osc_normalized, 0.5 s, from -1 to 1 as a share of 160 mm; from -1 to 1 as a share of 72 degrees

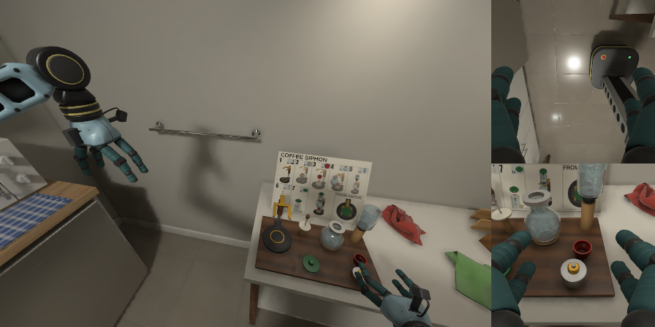R 425 -322 938, 94 -1 -34, -1 -100 0, 82, tips 19 -48 131, 19 50 131, -19 50 132, -19 -50 132. L 403 406 1231, 0 0 -100, 0 -100 0, 112, tips 19 66 131, 19 -66 131, -19 -66 131, -19 66 131. Base. Camera 139 18 1474, 82 16 -56, 20 -98 0

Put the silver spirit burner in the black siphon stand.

[0.205, -0.004, -0.375, 0.000, 0.000, 0.000, -0.10, 0.000, 0.025, 0.000, 0.000, -0.029, 0.000, 0.000, -0.030, 0.000, 0.000, 0.030, 0.000, 0.003, -0.001, -0.001, 0.000, 0.000, 0.000, -1.00, 0.000, 0.000, 0.000, 0.000, 0.000, 0.000, 0.000, 0.000, 0.000, 0.000, 0.000, 0.000, 0.000, 0.000, 0.000]
